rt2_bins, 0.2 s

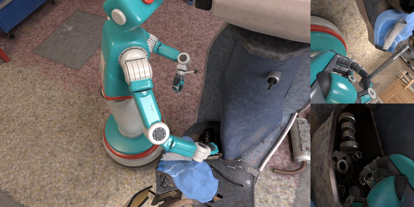R 315 -338 323, 3 -2 -100, 93 38 2, 9, tips 11 18 72, 11 44 73, 4 29 49, -7 26 43, -14 26 39. L 252 -81 479, -59 -79 18, 11 14 98, 0, tips 11 -24 72, 12 -34 73, 4 -29 43, -6 -28 38, -14 -28 35. Camera 71 -689 1342, 7 56 -83, 96 -28 -11

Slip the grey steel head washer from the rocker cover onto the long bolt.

0 127 126 126 119 123 125 220 128 128 127 128 128 128 128 128 128 128 128 128 128 128 128 128 128 128 128 128 128 255 128 128 128 128 128 128 128 128 128 128 128 128 128 128 128
